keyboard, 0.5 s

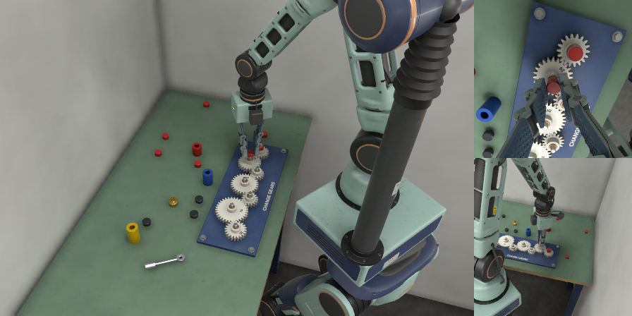R 51 918 975, 1 100 0, 97 -1 24, 19. Camera 992, 1 70 71, 100 -2 0

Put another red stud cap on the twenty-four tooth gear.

> f12 x19
